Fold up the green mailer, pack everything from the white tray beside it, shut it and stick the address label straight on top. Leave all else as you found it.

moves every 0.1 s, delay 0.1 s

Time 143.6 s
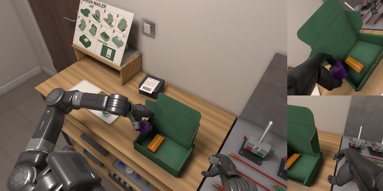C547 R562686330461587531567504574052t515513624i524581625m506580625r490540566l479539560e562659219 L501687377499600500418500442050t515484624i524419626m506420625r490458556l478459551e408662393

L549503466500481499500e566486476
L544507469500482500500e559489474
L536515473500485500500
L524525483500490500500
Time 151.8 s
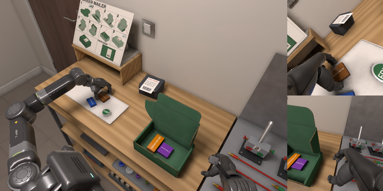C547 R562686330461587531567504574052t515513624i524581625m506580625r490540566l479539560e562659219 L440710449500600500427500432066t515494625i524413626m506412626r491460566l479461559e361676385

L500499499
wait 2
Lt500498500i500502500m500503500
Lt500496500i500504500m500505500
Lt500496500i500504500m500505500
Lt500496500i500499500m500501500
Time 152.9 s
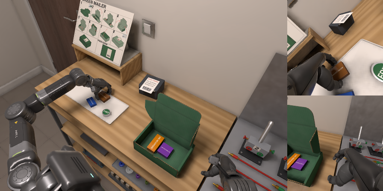C547 R562686330461587531567504574052t515513624i524581625m506580625r490540566l479539560e562659219 L440711449500600500427500431059t515488625i524414626m506414626r491460566l479461559e361676385

Lt500496500
hold
Lt499497500
Lt499497500
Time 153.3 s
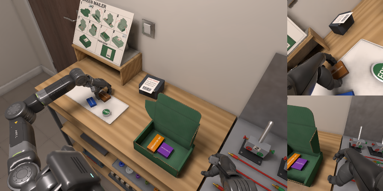C547 R562686330461587531567504574052t515513624i524581625m506580625r490540566l479539560e562659219 L440711449500600500427500432055t516484625i524413626m506414626r491460566l479461559e361676385

Lt500497500
Lt500497500
Lt500497500
Lt500496500
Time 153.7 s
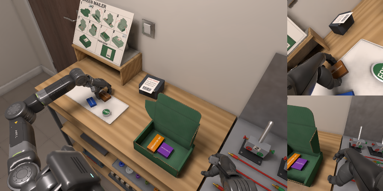C547 R562686330461587531567504574052t515513624i524581625m506580625r490540566l479539560e562659219 L440711449500600500427500432052t515481625i524413626m506414626r491460566l479461559e361676385

hold
Lt500500499
Lt500495499i500503500m500504499l500500499
Lt501487497i499507500m500508499r500500497l500500497
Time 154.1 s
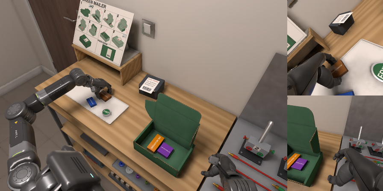C547 R562686330461587531567504574052t515513624i524581625m506580625r490540566l479539560e562659219 L440711449500600500427500432050t515479625i524413626m506414626r491460566l479461559e361676385

Lt501479494i499511499m500512497
Lr500500497
L499496499t500481495i500512499m500513497r499500497l500500498
L500484498500501500500l501499498
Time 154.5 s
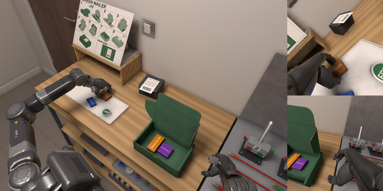C547 R562686330461587531567504574052t515513624i524581625m506580625r490540566l479539560e562659219 L440711449500600500427500431045t516475624i523414625m506415625r491460563l479460557e361676385

L502470495501502500500r500500497l501499498
L509464485501507500500r500499497l500499498
L517467473500512500500
L525475461500516500500m499510499r500499498l500500498
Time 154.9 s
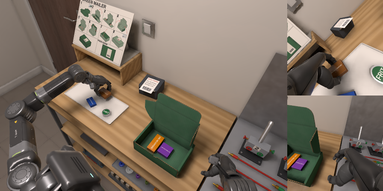C547 R562686330461587531567504574052t515513624i524581625m506580625r490540566l479539560e562659219 L441702447500600500425500434045t515476624i524416625m507417625r490460559l479459554e362674386

L530480454500519500500
L532485451500521500500t502480495r500499498l500499498e509495504
L532486451499521500500e512494505
L532486450499521500500
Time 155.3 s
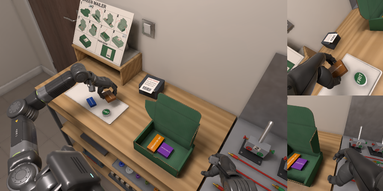C547 R562686330461587531567504574052t515513624i524581625m506580625r490540566l479539560e562659219 L451695431500600501412500453045t515476624i524416625m506417625r490459557l478459552e365673387

L532486450500521500500r499499499
L532486450500521500500
L533486451500521500500
L534488453499521500500e528493508
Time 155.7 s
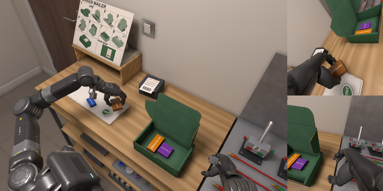C547 R562686330461587531567504574052t515513624i524581625m506580625r490540566l479539560e562659219 L464690413500600501402500479045t515476624i524416625m506417625r490458556l478458551e371671390

L535490456499521500500
L538492458499521500500
L540494461500521500500
L542498464500521499500
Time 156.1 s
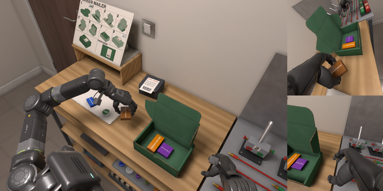C547 R562686330461587531567504574052t515513624i524581625m506580625r490540566l479539560e562659219 L478686396499600500400499506045t515476624i524416625m506417625r490458556l478458551e383669393

L544500466500521499500
L545502468500521500500t503480494r500499500e552499500
L546502470500520500500e554498496
L547503471500520500500e556498492
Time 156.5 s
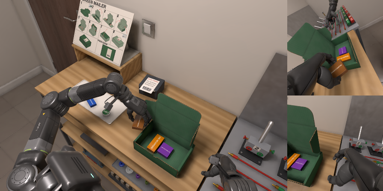C547 R562686330461587531567504574052t515513624i524581625m506580625r490540566l479539560e562659219 L494686383500600500406500534045t515476624i524416625m506417625r490457556l478458551e402668394

L546505472500520499500e555501489
L536516478500516499500e542508491
L524527485500511499500e526515494
L511534493e510519498
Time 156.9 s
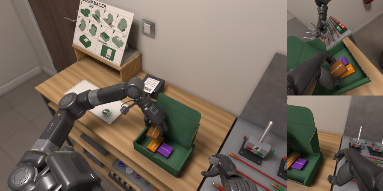C547 R562686330461587531567504574052t515513624i524581625m506580625r490540566l479539560e562659219 L512689373500600500417499556044t515476624i524415625m506417625r490457556l478458551e422668391

L503533498500502499500e501519500
L498528500e497516501
L498521500
L499510499
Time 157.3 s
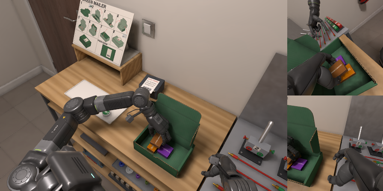C547 R562686330461587531567504574052t515513624i524581625m506580625r490540566l479539560e562659219 L515702372500600500420500560044t515476624i524415625m506417625r490457556l478458551e423675391

L499504499
hold
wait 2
L498499500
L497499501
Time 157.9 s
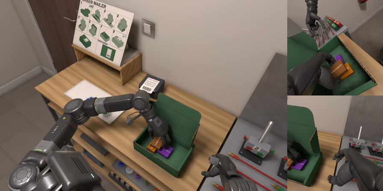C547 R562686330461587531567504574052t515513624i524581625m506580625r490540566l479539560e562659219 L515705371500600500420500560044t515476624i524415625m506417625r490457556l478458551e423677391

hold
hold
hold
L499501500
L499503500
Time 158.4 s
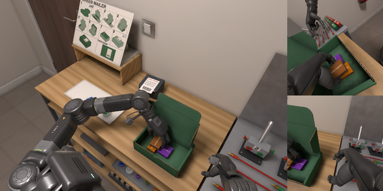C547 R562686330461587531567504574052t515513624i524581625m506580625r490540566l479539560e562659219 L514705372500600500420500560044t515476624i524415625m506417625r490457556l478458551e422677391

hold
hold
hold
Lt502485497i499508500m500508499
Lt500495499i500503500m500503500
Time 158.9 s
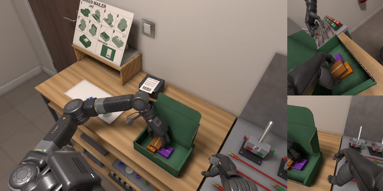C547 R562686330461587531567504574052t515513624i524581625m506580625r490540566l479539560e562659219 L515706372500600500420500560044t516476624i524415625m506417625r490457556l478458551e422678391

Lt500501500i500499500m500499500
Lt500501500i500499500m500499500
Lt500501500i500498500m500498500
Lt500501500i500498500m500498500
Lt500507500i500495500m500495500r500501501l500501501
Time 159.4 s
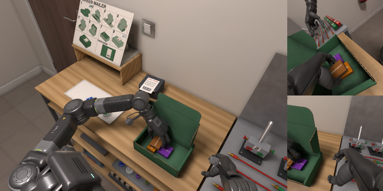C547 R562686330461587531567504574052t515513624i524581625m506580625r490540566l479539560e562659219 L514706372500600500420500560049t516478624i524413625m506415625r490457556l478458551e422678391

Lt500518500i500490500m500490500r500500503l500500503
Lt500517500i500492500r500501504l500501504
Lt500512500i500497500m500496500r500503505l501503504
Li500502500m500501500r500502506l501502505
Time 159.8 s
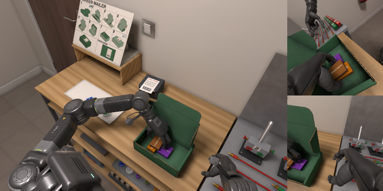C547 R562686330461587531567504574052t515513624i524581625m506580625r490540566l479539560e562659219 L514706372500600500420500560072t515493624i524404625m506406626r490458559l478459554e422678391

Li500504500m500503500
Lr500499503
Li500502500r500500502l500500502
L498495500
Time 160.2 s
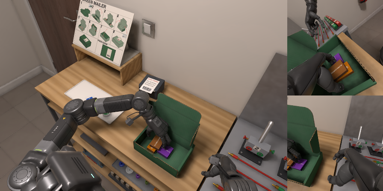C547 R562686330461587531567504574052t515513624i524581625m506580625r490540566l479539560e562659219 L514706372500600500420500560075t515497624i524408625m506408626r490459565l478461559e422678391

L498480500
L498464500l501500500
L494454503500498500500
L486457508500495500500
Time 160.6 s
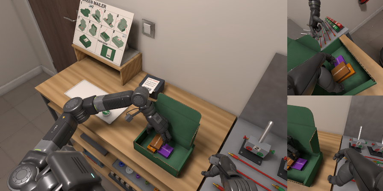C547 R562686330461587531567504574052t515513624i524581625m506580625r490540566l479539560e562659219 L514698372500600500420500560074t515497624i524408625m506408626r490460566l479461560e423675391

L472471519500490500500e474485507
L459487528500486500500e456494510
L451497534499483500500e446500510
L449499535499482500500
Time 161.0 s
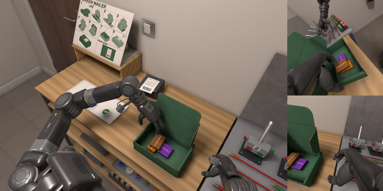C547 R562686330460587531567504574052t515513624i524581625m506580625r490540566l479539560e562659219 L503688380500600500412500548074t515497624i524408625m506408626r490460566l479461560e415669393

L450500534500482500500
L450502534500482501500
L451502534500482500500
L451503534500482500500e451503494
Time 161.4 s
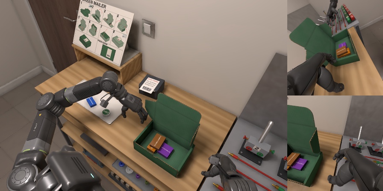C547 R562686330461587531567504574052t515513624i524581625m506580625r490540566l479539560e562659219 L485689392500600500403500526074t515497624i524408625m506408626r490460566l479461560e394671394

L450505534500482500500e452502491
L451507534500483501500e455502489
L451507534500483500500
L452508533500483500500
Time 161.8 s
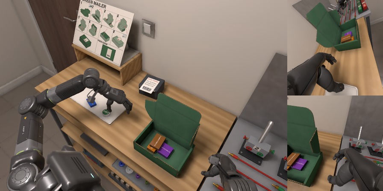C547 R562686330461587531567504574052t515513624i524581625m506580625r490540566l479539560e562659219 L466691405500600500400500503074t515497624i524408625m506408626r490460566l479461560e375672391

L456510531500484500500
L461514527500485501500
L473523518500490501500
L485528509
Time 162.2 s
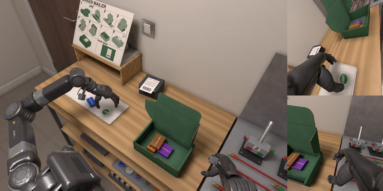C547 R562686330461587531567504574052t515513624i524581625m506580625r490540566l479539560e562659219 L450696417500600500402500483074t515497624i524408625m506408626r490460566l479461560e361674385

L495522503
L499509500501500500500
hold
hold
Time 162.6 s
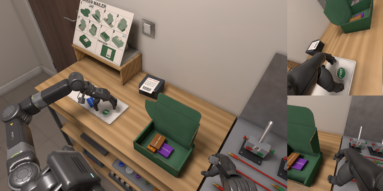C547 R562686331461587531567504574052t515513624i524581625m506580625r490540566l479539560e562659219 L448703418500600500402500480074t515497624i524408625m506408626r490460566l479461560e357676383

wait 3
L501498499
hold
hold
L500499499
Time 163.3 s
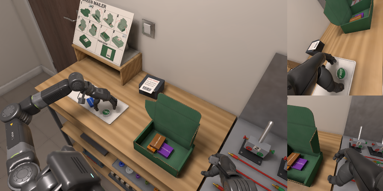C547 R562686330461587531567504574052t515513624i524581625m506580625r490540566l479539560e562659219 L448703418500600500402500480074t515497624i524408625m506408626r490460566l479461560e357676383

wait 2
L499508498t500494500i500505500m500505500
L499516497t500489500i500511500m500511500
L499521498t500495500i500502500m500502500
L499517499t500485499i499506500m500507499r500500498l500500498
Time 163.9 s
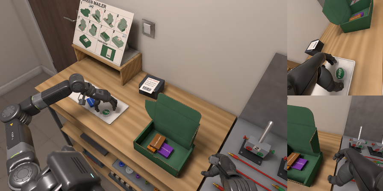C547 R562686330461587531567504574052t515513624i524581625m506580625r490540566l479539560e562659219 L448706418500600500402500480064t515492624i524413625m506413626r490460566l479461560e357677383

L499511499t500498500i500503500m500504500r500500501l501500500
Lt500493500i500505500m500506500r500500499l500500499
Lt501483497i500511499m500511498r500499498l500499498
Lt500503500i500501500m500500499r500500501l500500501
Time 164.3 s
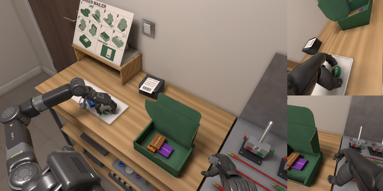C547 R562686330461587531567504574052t515513624i524581625m506580625r490540566l479539560e562659219 L448711418500600500402500480050t515484624i523418626m506419625r490460566l479461559e356678382

Lm500497500
Lt499511501i500496500m500495501r500500502l500500501
Lt499505500i500498500m500498501l500500501
Lt500494500i500505500m500505500l501500500
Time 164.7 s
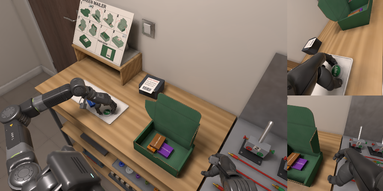C547 R562686330461587531567504574052t515513624i524581625m506580625r490540566l479539560e562659219 L448711418500600500402500480052t515486624i524420625m506420625r490460566l479461560e356678382

Lt500494500i500505500m500505500l501500500
Lt500494500i500505500m500505500
Lt500496500i500505500m500505500
Lt500496500i500505500m500505500
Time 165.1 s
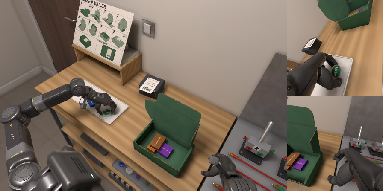C547 R562686330461587531567504574052t515513624i524581625m506580625r490540566l479539560e562659219 L448711418500600500402500480043t515482624i524424625m506424625r490459566l479461560e356678382

Lt500501500i500501500m500505500
Lt500496499i500502499m500501499
Lt501486497i499506498m500505498r500500498l500500498
Lt502477495i499510498m500508497r500500497
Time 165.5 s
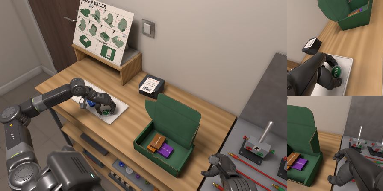C547 R562686330461587531567504574052t515513624i524581625m506580625r490540566l479539560e562659219 L448711418500600500402500480040t515482624i524426625m506427625r490459566l479461560e356678382

Lt502477494i499511498m500510497r500500497l500500497
L500491499t502478495i499512498m500511497r500500497
L501477498500499500500r500500497l501500498e505492503
L509465493500498500500i498513498r500500497l501499498
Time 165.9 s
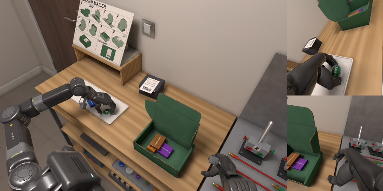C547 R562686330461587531567504574052t515513624i524581625m506580625r490540566l479539560e562659219 L448710418500600500402500480036t515479624i524427625m507428625r490460562l479461556e356678382

L520462484500495500500i498512498r500500497l501499498
L532467475500493500500
L540473469500490500500m499510497r500499497l500500498
L545478465500489500500
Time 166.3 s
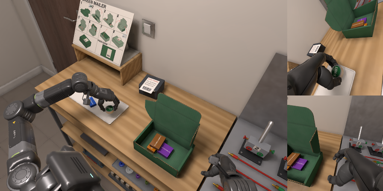C547 R562686330461587531567504574052t515513624i524581625m506580625r490540566l479539560e562659219 L456697412500600500404500474036t515479624i524427625m507428625r490460559l479460554e361674385

L547480463500488500500l500500498e541486515
L547483463500489500500
L548485463500489499500r499499499l500499499
L548490462500488499500
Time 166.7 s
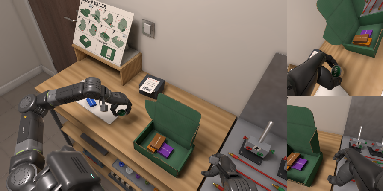C547 R562686330461587531567504574052t515513624i524581625m506580625r490540566l479539560e562659219 L474690398499600500409499460036t515479624i523427625m506428625r490459557l479460552e376669391

L548493462500488500500
L548496462500488500500t501478494r500499499l500499499e559485502
L548498463500488500500e561484497
L548499463501488499500e562484492
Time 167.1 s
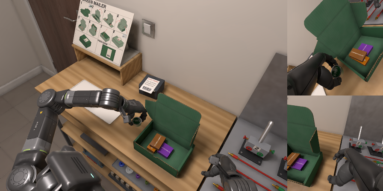C547 R562686330461587531567504574052t515513624i524581625m506580625r490540566l479539560e562659219 L493688385500600500416499446036t515479624i523427625m506428625r490458556l478458551e397664394

L549499462501488499500e565486487
L549499462500488499500e564487482
L548500463500488500500e563489477
L548499463500488500500e561489472
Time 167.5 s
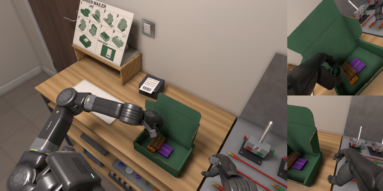C547 R562686330461587531567504574052t515513624i524581625m506580625r490540566l479539560e562659219 L512688371500600500426500433036t515479624i523427625m506428625r490457556l478458551e421659390

L547499462500488500500e560491467
L544504465500489499500e554496466
L539512470500491499500e546501468
L527522479501493499500
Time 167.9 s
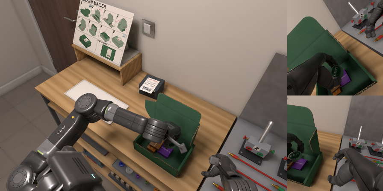C547 R562686330460587531567504574052t515513624i524581625m506580625r490540566l479539560e562659219 L530689357500600500436500423036t515479624i523427625m506428625r490457556l478458551e444655378

L513531489
L502536497500499499500
L498539500
L498534501
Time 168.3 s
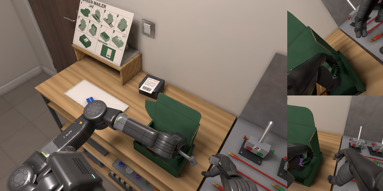C547 R562686330461587531567504574052t515513624i524581625m506580625r490540566l479539560e562659219 L536701353500600500440500420036t515479624i523427625m506428625r490457556l478458551e452660373

L499526499e501513501
L499515500
L498507499
hold
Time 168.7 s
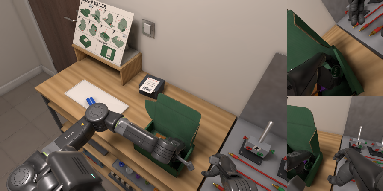C547 R562686330461587531567504574052t515513624i524581625m506580625r490540566l479539560e562659219 L536711353500600500440500420036t515479624i523427625m506428625r490457556l478458551e452665374

Lt500479495
hold
L499498500
hold
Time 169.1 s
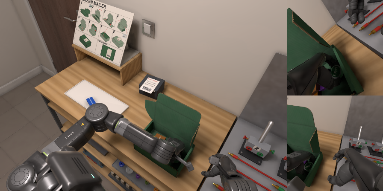C547 R562686330461587531567504574052t515513624i524581625m506580625r490540566l479539560e562659219 L536711353500600500440500420036t514479624i523427625m506428625r490457556l478458551e452666374

hold
L498498501
hold
Lt503478495i499512497
hold
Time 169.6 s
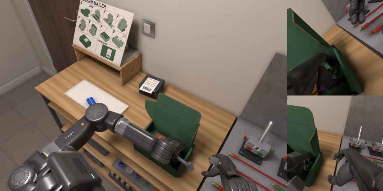C547 R562686330461587531567504574052t515513624i524581625m506580625r490540566l479539560e562659219 L535711353500600500440500420036t513479624i523427625m506428625r490457556l478458551e452666374

hold
Lt501489498i499506499m500505499
Lt499500500i499500500m500500501
Lt500501500i500499500m500499500
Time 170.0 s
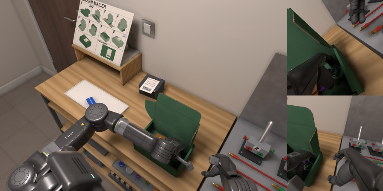C547 R562686330461587531567504574052t515513624i524581625m506580625r490540566l479539560e562659219 L535711353500600500440500420037t514480624i524428625m506428625r490457556l478458551e452666374

Lt500501500i500498500m500498500
Lt500501500i500498500m500498499
L499498499t500502500i500497500m500497500
Lt500508500i500492500m500492500r500500503l500501503
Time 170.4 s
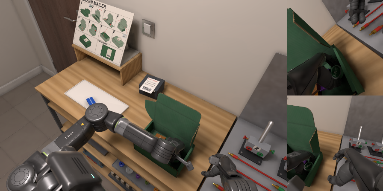C547 R562686330461587531567504574052t515513624i524581625m506580625r490540566l479539560e562659219 L535711353500600500440500420042t514482624i524425625m506425625r490457556l478458551e452666374

Lt501509500i500491500m500491500r500501504
Lr500502507l501502506
Ll500501503
Lr500500503l500500503
